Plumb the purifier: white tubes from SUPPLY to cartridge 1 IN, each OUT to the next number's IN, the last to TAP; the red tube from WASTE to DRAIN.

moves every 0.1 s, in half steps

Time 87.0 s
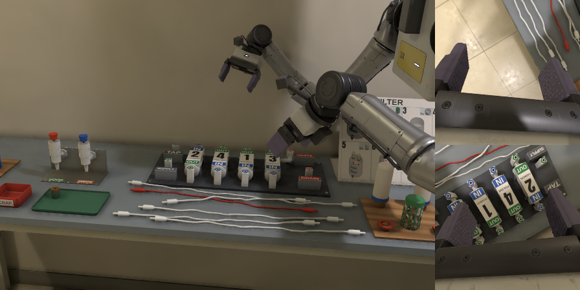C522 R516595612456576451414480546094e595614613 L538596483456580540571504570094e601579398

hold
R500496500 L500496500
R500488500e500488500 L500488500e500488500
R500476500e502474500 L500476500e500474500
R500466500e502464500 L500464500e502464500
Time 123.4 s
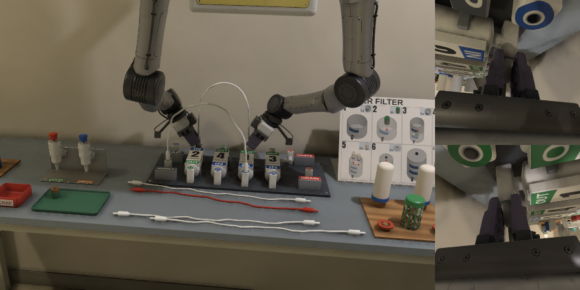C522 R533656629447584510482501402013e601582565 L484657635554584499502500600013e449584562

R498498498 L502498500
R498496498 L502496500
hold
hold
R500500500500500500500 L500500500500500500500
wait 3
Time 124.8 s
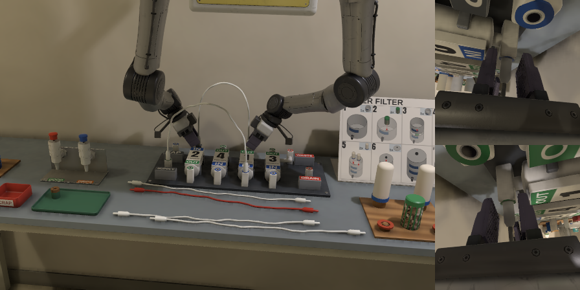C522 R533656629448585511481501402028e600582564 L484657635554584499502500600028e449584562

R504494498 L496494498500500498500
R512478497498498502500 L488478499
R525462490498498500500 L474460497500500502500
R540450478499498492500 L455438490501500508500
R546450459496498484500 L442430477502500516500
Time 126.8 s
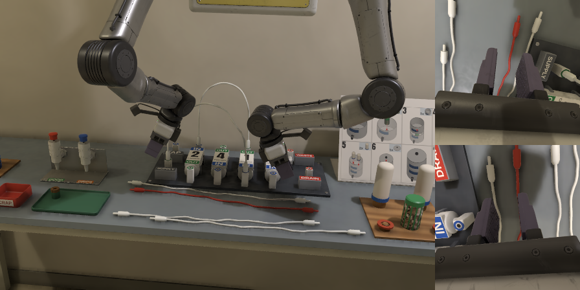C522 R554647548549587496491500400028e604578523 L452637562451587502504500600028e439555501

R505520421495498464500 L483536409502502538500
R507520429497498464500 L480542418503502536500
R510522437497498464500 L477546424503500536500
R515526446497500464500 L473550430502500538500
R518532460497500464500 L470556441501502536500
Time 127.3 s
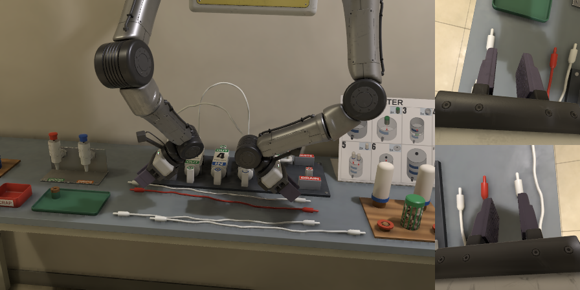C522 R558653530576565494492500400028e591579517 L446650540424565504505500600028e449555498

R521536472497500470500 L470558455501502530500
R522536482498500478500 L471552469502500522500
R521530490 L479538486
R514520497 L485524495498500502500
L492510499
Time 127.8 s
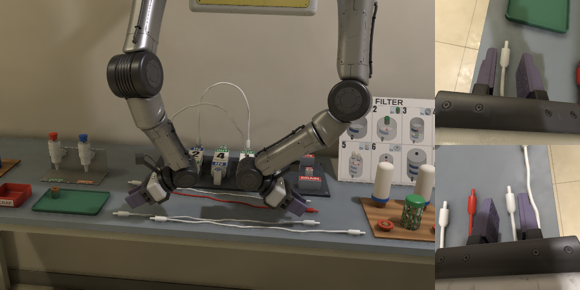C522 R562661526584554494493500400028e583580520 L440661534416554505506500600028e453563505

R500502500500500500500
hold
R500500500
R502502502 L498504500
R508510499 L492512501
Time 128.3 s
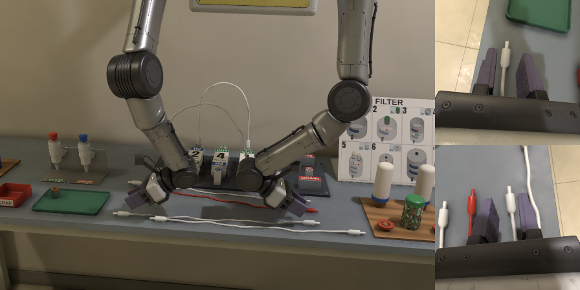C522 R563661526584554494493500400028e582580520 L440661534416554505506500600028e453563505

R512520499498498500500 L486520503
R518528498 L480528502
R520530498 L478532502
R518528498 L482528502
R512522499 L488520501
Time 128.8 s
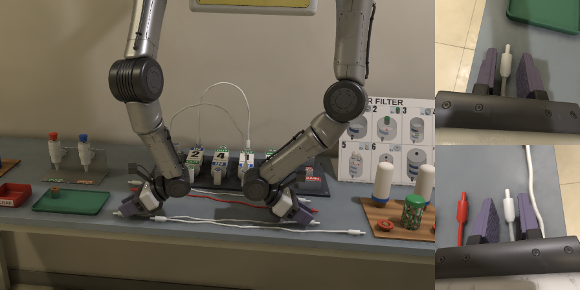C522 R567669526584554494494500400028e581581522 L435669535416554505506500600028e452567511

R508514499 L492514501
R504506500 L496508500
R502504500 L498504500
hold
hold
R500500500500500500472 L500500500500500500472
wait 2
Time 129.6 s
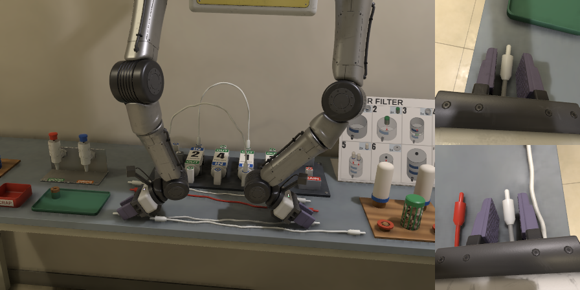C522 R568670526584554494493500400028e580581523 L434670535416554505506500600028e453569512

hold
hold
hold
hold
hold
hold
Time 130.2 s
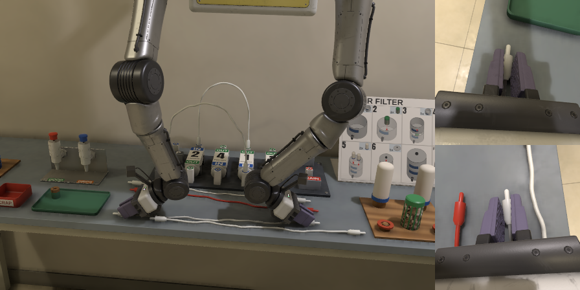C522 R568670526584554494494500400012e580581523 L434670535416554505506500600013e453569512

hold
R498484500501500506500 L504484500499500494500
R494466503501500512500 L506466501501500488500
R499448508502502520500 L509454507500496478500
R502438520503504530500 L510448521499494470500
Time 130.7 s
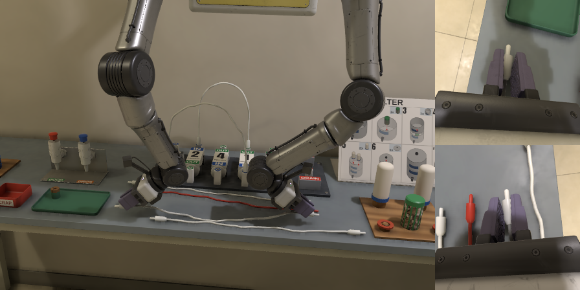C522 R567661527577564494492500400012e590579519 L435662536423564503504500600013e448562505

R509436531503506534500 L509452533499494468500
R512438537503506534500 L510460539499492466500
R514442541505506534500 L510466543499492466500
R514446543505508534500 L510468545501492466500
R512450543505508534500e573474507 L514470543501490466500
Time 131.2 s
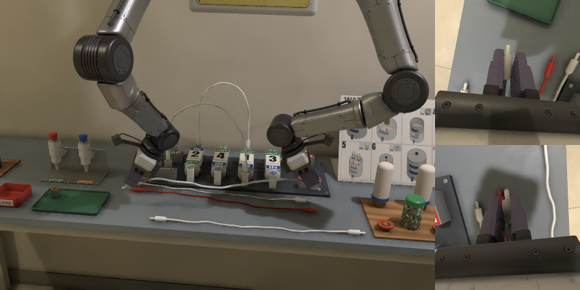C522 R571645538552585492486500401012e614572515 L438652547448585498496500600013e437553499

R510452545505506534500 L516472545501490466500
R511454549507506533500 L520472544503490466500
R509456547507508533500 L522472544503490466500
R505458548507508533500 L526472544503492466500
R501462550507506533500 L529474547505492467500
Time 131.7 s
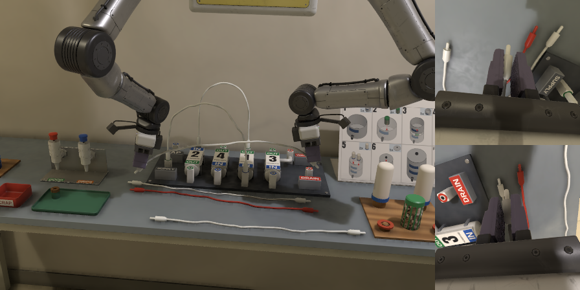C522 R572633551521598495479500402012e631564518 L444644559478598498488500599013e427550501

R499468550507506533500 L533474547505490467500
R495474549509508533500 L538476545505490465500
R488480547509508533500 L542480542505492465500
R482488546509508533500 L544482540507492465500
R476498544511508533500 L548486540507490465500
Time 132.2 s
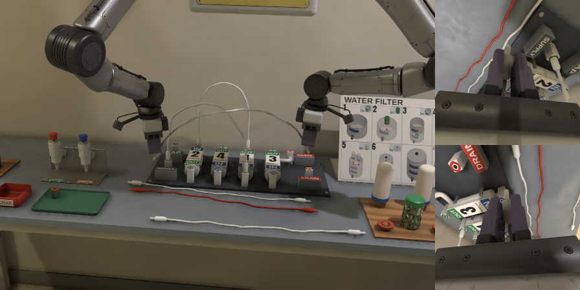C522 R569627564490599503472500404012e641558522 L456638572511599503479500598013e420550506

R470506541511508533500 L552492537507490467500
R463516538511508533500 L556498535507492467500
R457526534511508533500 L557502533509492467500
R449538531511508533500 L559510531509490467500e513522515
R446548527511508531500 L561518528509490467500e518526516
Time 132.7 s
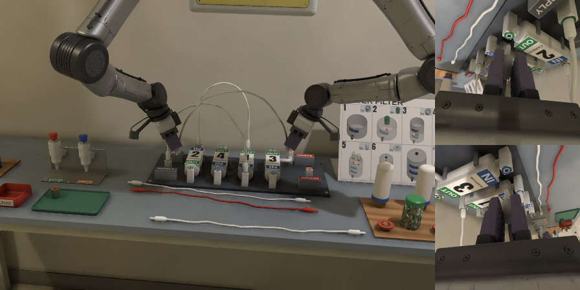C522 R557634574460591515465500406012e639561524 L471639581540591513470500595013e421555511

R454556522510508525500 L552526523509492473500
R461558516510506519500 L538532518508494479500
R476548506505504510500 L523532508503496488500
R494532503 L508526501
R502514500500500500500 L500514500
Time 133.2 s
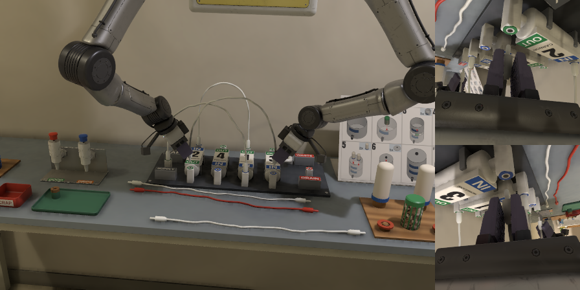C522 R550647577451585521461500408012e631567526 L479646584551584518466500594013e423561517

R502504500 L500506500
hold
hold
R496510500 L500510502502500498500
R494520499500500502500 L502520502
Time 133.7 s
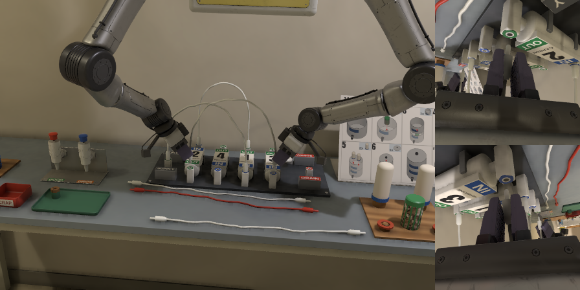C522 R550648577450584521461500408012e631568526 L479648585552584519466500594013e423561518

R496522498 L500524502
R500520500 L502520500
R502518500 L500518498
R502514498 L498514498
R502508498 L498508500
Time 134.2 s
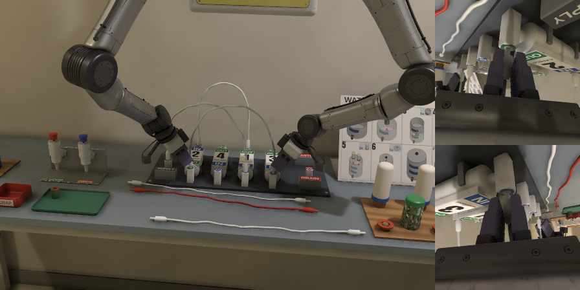C522 R550653577450584521461500408012e629569527 L479653585552583519466500594013e423563520

hold
hold
R502514498498498496500 L498512500498500504500
R502522498497498494500 L498522498
R504528498497500492500 L496528498499500506500
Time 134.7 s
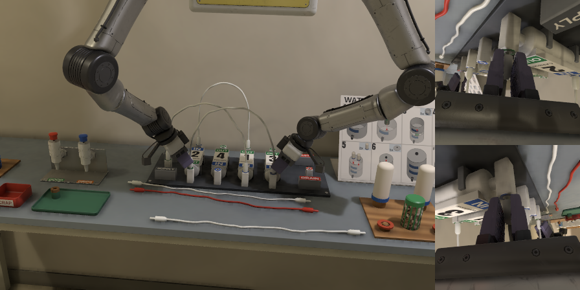C522 R550655577450584521462500408012e628570528 L479654585552584519466500594013e424564521

R506530495495500492500 L494530497497500510500e524514500
R508532495495500490500 L492534497e528516497
R508530495495500490500 L492534497497500510500e524516500
R508530495 Le518512502
L492526497
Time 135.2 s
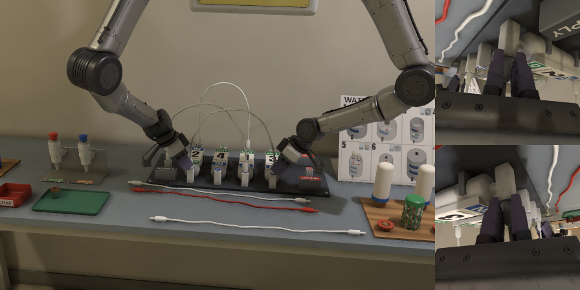C522 R550656577451585520462500408013e627570529 L479657585550585518466500594013e426565521

hold
hold
R506518495497500494500 L494516499498500504500
R502510498500500500500 L496508498500500500500
R500504498500500502500 L498504498500500498500
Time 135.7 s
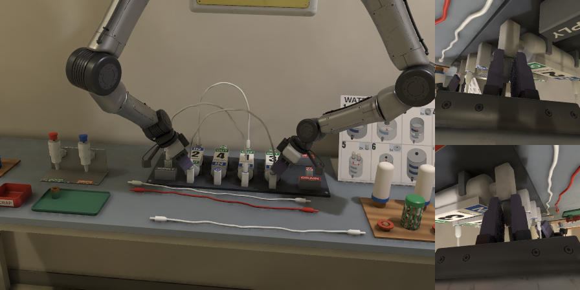C522 R550656577450584521462500408013e628570529 L479657585551584518467500594013e425565521

R500500498500500502500 L500498500502500498500
R500496498 L500496500
L500494500
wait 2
R500500500500500500500 L500500500500500500500
hold
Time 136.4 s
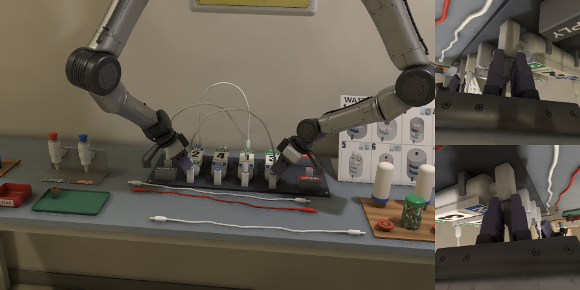C522 R550656577450584521461500408013e628570529 L479657585551584519467499594013e425565521

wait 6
R500500500500500500515 L500500500500500500515
hold
hold
hold
hold
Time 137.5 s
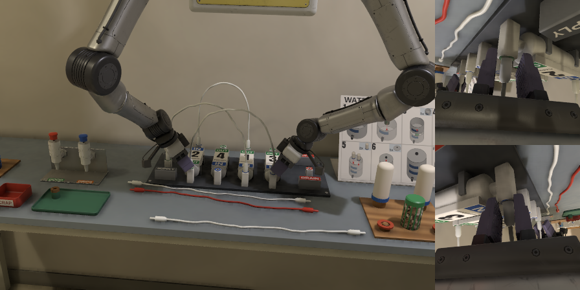C522 R550656577450584521461500408023e627570529 L479657585551584519467499594028e425565521

hold
hold
hold
R502496498 L498496498
R510482495500500502500 L489480495500500498500
R519464488500500500500 L477462492
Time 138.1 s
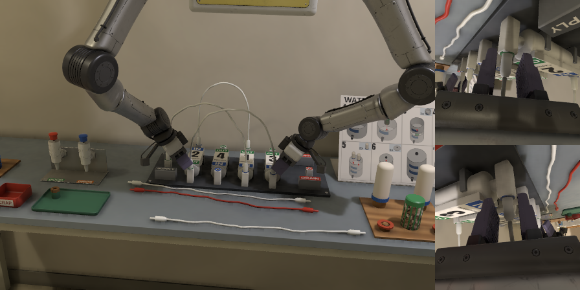C522 R551653576450584521461500408028e629569528 L477654584551584518467500594028e424564521

R528450481498500496500 L462446486499504506500
R534446475495498490500 L452438482495508513500
R529458471492496483500 L454448482494512521500e474464476
R517474472492496477500 L459462488493516529500e490478483
R510486475489494473500 L467474489493518531500e497490492
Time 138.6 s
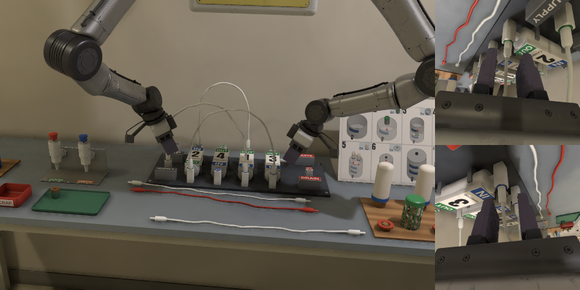C522 R558642569463592514464500407028e636562522 L466640580537593509477500597028e416554515

R506492477489492471500 L471482493495518531500e500498498
R502496480489492471500 L478488496495518531500e504506502
R500500478489490469500 L482492496495518531500e508510503
R498504482489490469500 L486496497497518532500
R496506484491490469500 L488500499499518532500
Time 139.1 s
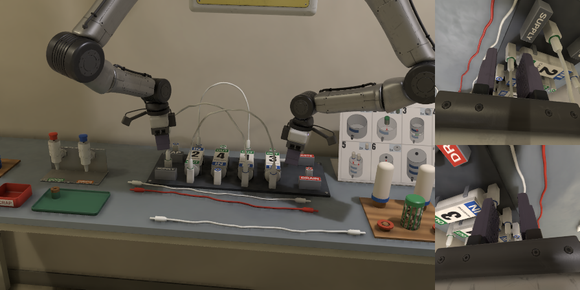C522 R559642563490599503472500404028e629567521 L460638578509600501494499600028e417555515

R496508484491488467500 L490502499499518530500
R494508484491488467500 L490502499499518530500
R493508487493488467500 L490504501501518532500
R495510488493488467500 L490508501503518532500
R495510488493488467500 L492510501505518532500
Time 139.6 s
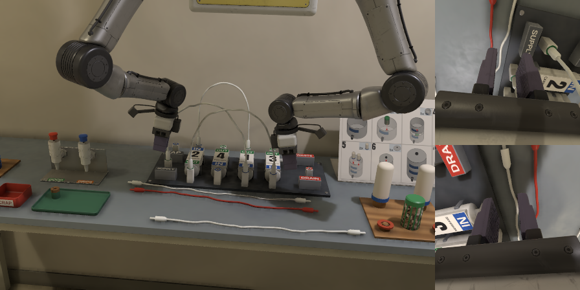C522 R558645559522598496484500401028e617574523 L457639578479598503512500599028e421560517

R495510490495490466500 L490508503505518530500
R495512490495490466500 L490510503505518530500
R495514492495490466500 L490512505507520531500
R497514492497490466500 L490516505509520531500
R499512494497490468500 L488518505509518529500
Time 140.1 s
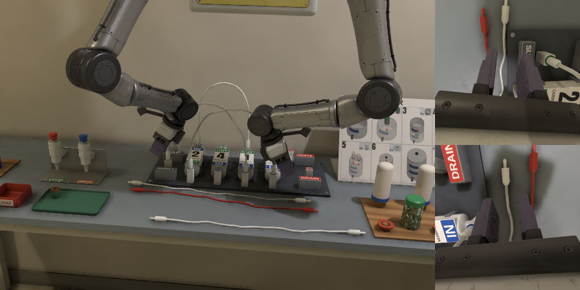C522 R557648557552585497493500400028e604579527 L455642579453587515530500595028e425564520

R500514496497492470500 L486520503509518529500
R500516498499494470500 L484520506511518529500
R504516500499494470500 L480524506513518527500
R506518501499494470500 L478528506515518527500
R511522505499496472500 L474534506515518527500
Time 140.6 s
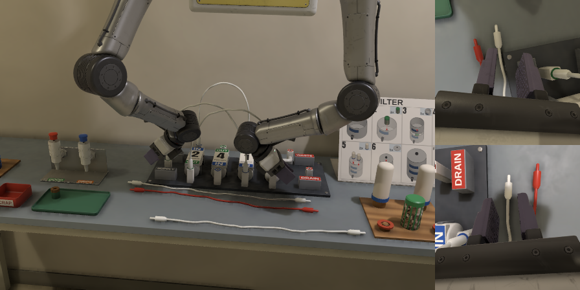C522 R558653557574567500500500400028e592583531 L449649581436569534546499589028e429568523

R513524505500498474500 L472540505515518527500
R516528504500500476500 L468544503514516523500
R519530506500500482500 L470542499512514517500
R516526502499500490500 L474534497505508510500
R514520501 L484524496500502504500
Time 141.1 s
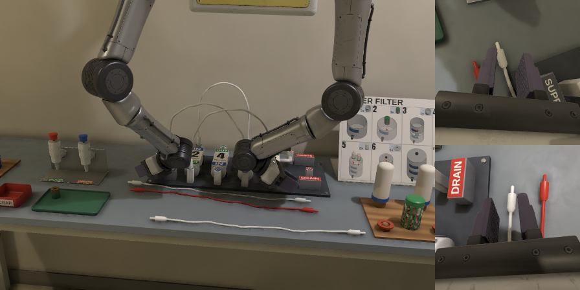C522 R562660558585553500500500400028e583584536 L442660581430554547556500583028e431572529

hold
L500502498
hold
R500500498
R502502498500502500500 L500502502
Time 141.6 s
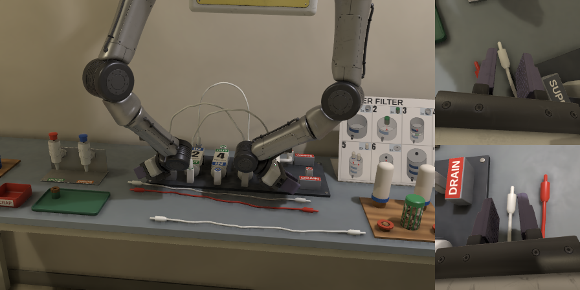C522 R563661558584554500500500400028e583584537 L441661581430554547556500583028e432572529

R504506498500506500500 L496506504
R508514499500510500500 L493512507
R518532498500512500500 L485522511
R526544498500510500500 L480530518
R524538498 L481528516
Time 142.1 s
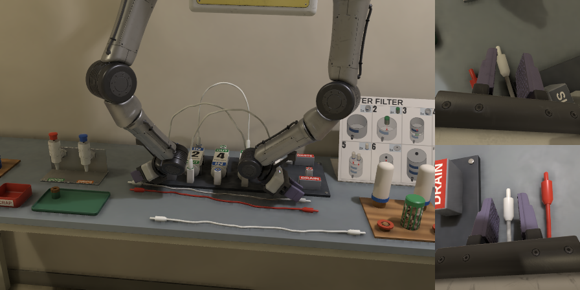C522 R567668558584553493491500400028e581585539 L437666584430554547556500583028e433574533

R514524497500502502500 L488518505500498498500
L493512489500484498500
L494510478500472500500
L496508476500466500500
L496506476500466500500
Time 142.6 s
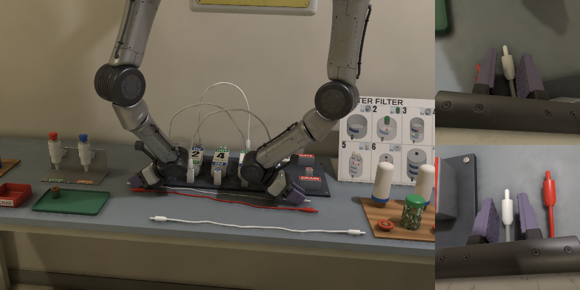C522 R568670557584554492491500400028e580585539 L436669580422554532537499593028e438576534

L496504482500472500500
L498506484500480500500
L500508484500482500500
R502502500500500500472 L500508482498484500472
L502510484500490498500
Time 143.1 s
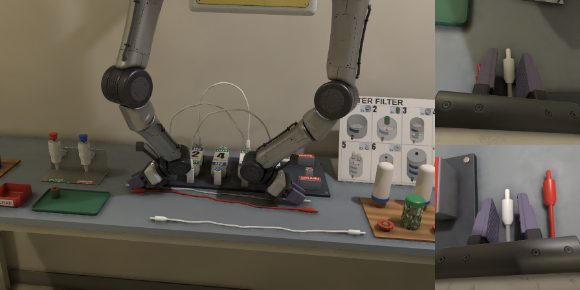C522 R568670557584554492491500400027e580585539 L434669578417553517520500598027e443577534

L505508485500496498500
L505508487
hold
hold
hold
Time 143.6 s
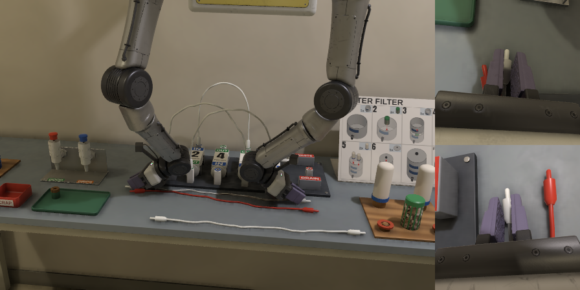C522 R568670557584554492491500400013e580585540 L434669576417553516519501598013e443577533

hold
hold
hold
L504500500500500500500
hold
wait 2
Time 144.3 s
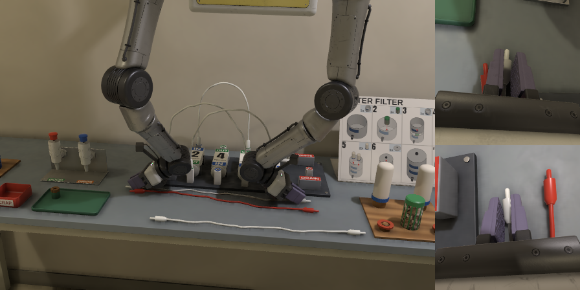C522 R568670557584554492491500400012e580585540 L434669576417553516519501598013e443577533

L502502500500500500514
hold
hold
hold
L500502498
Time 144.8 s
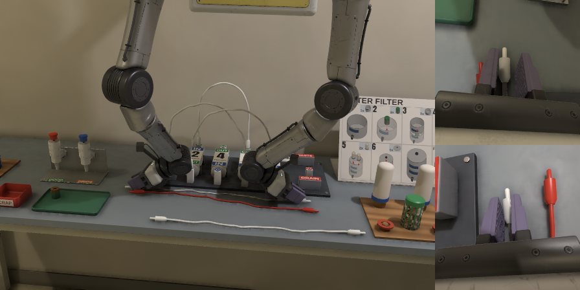C522 R568670557584554492491500400012e580585540 L435669576417553516519501598027e443577533

hold
L498500498
L504496498502502500500
L510490499502502498500
L520474498502500498500
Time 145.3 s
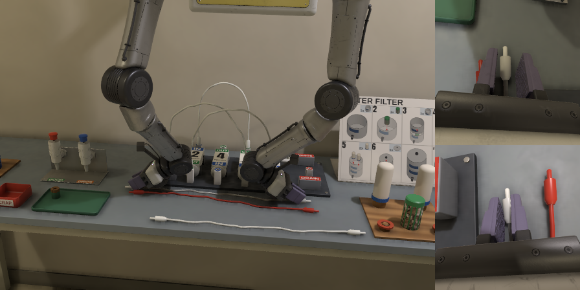C522 R568670557584554492491500400012e580585540 L436668576417554517520500598027e443577532

L526460496
L524462494
L514474497
L506488499
L502496500
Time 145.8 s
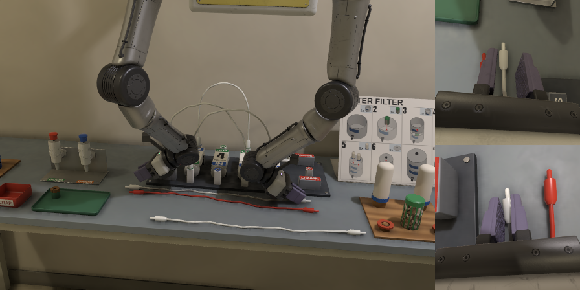C522 R568670557584554492491500400012e580585540 L441660575418554517519500598027e441574527

hold
hold
L496508500500504500494
L492518501500508502500
L482528504500508502500
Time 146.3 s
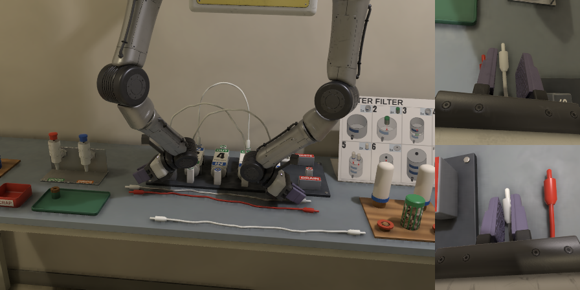C522 R568670557584554492491500400012e580585540 L439663575418553520523500597027e441575528

L476534506
L478528506
L488518503
L496510504
L501504508
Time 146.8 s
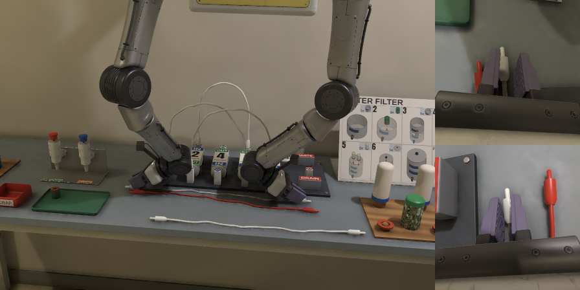C522 R568670557584554492491500400012e580585540 L435668577418553521524500597021e442577532

L501502506
L500506502
L500510500
L500510500500502500500
L500506500
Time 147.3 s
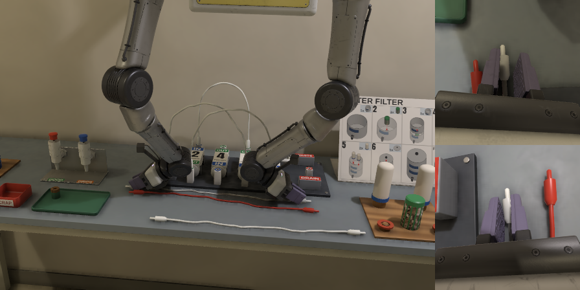C522 R568670557584554492491500400012e580585540 L435670578418553521525500597021e443577534

hold
hold
L500500500500500500479
hold
hold
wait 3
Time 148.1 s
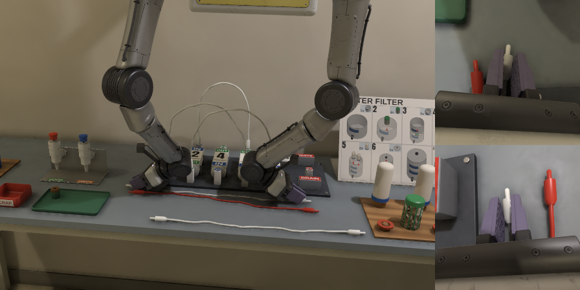C522 R568670557584554492491500400012e580585540 L435670578418553521525500597013e443577534

hold
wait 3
R498484500501500506500 L504484500497500494500
R496466500501500512500 L508464497497498486500
R502448498502498520500 L509442489494492478500
R508438501503496530500 L511428485494488474500
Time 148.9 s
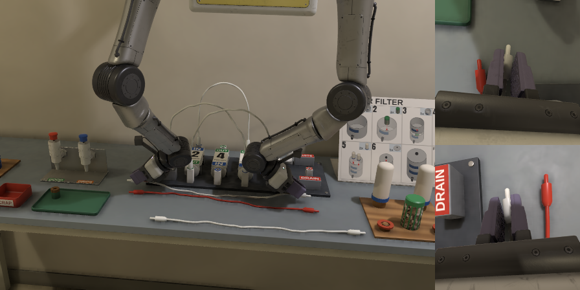C522 R568663557579562493491500400012e590584534 L437663577423562517522500598013e437573527

R519438506503494534500 L514428481495482472500
R523442512503494534500 L516436476495478472500
R522446520503494534500 L516444474498476474500
R521450528503496534500 L517450470498474474500
R518452536501498534500 L523456466500474474500
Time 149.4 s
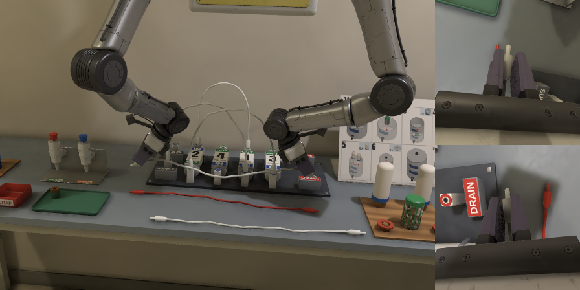C522 R573648562555584498496500400012e614576528 L441645570440580501502500600013e430562514

R513454547501498536500 L527458465500476474500
R508456558501500536500 L531462463502476474500
R502456566501502536500 L534466461503476474500
R499458574503502536500 L538468460505476473500
R495460579503502536500 L542472460505476473500
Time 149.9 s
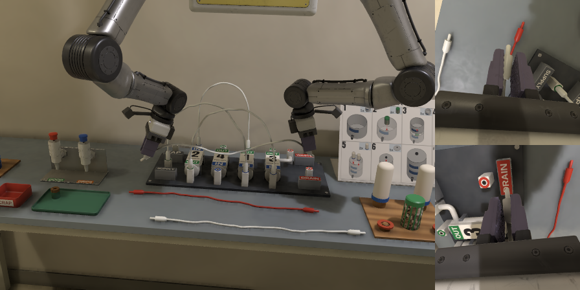C522 R574635578523597499496500400012e628571532 L450635560463593492479500598013e430552502

R492464581501504534500 L547478465505476473500
R488468584501506534500 L549480469507476473500
R486472582503506532500 L550484475509476473500
R485478576503504530500 L550488481511476473500
R483484572503504530500 L551490491512476475500
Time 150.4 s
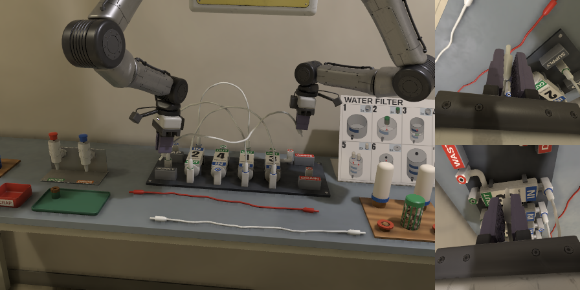C522 R571627600492600500492500400012e632570543 L464630552490599495457500590013e435543492

R483488570505504528500 L552494499512476477500
R482494562504504526500 L553498507514476477500
R481500554502502524500 L552502515516476476500
R480506548502502522500 L550504523516476478500
R482510542504502520500 L553508531516476478500
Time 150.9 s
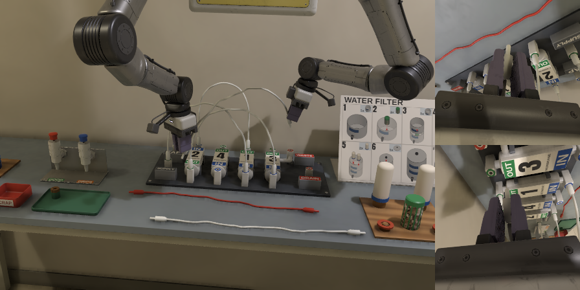C522 R565626617469595503489500401012e630572551 L478629555511599509437500578013e442541488

R483516534504502518500 L554510539516476480500
R483520530502500516500 L550512543518474482500
R482526526502500516500 L551516551520474482500
R480530522504500516500 L551522553520476482500
R480536518503498514500 L550526560521474484500
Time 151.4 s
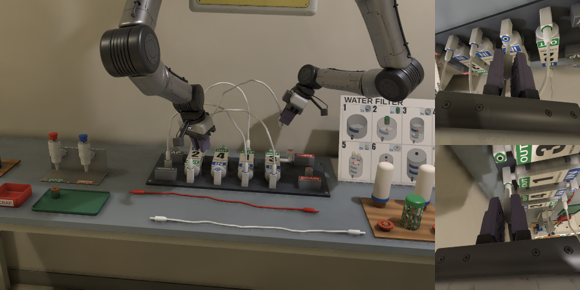C522 R560632624454589505488500401012e625574555 L492634568524592530420500561013e455548490

R481542516501498512500 L548532560519474486500
R485548511501498510500 L541542554517478488500
R488552505501498508500 L530548543515484493500
R494542501500500504500 L516542523508492495500
R498528500 L505528506
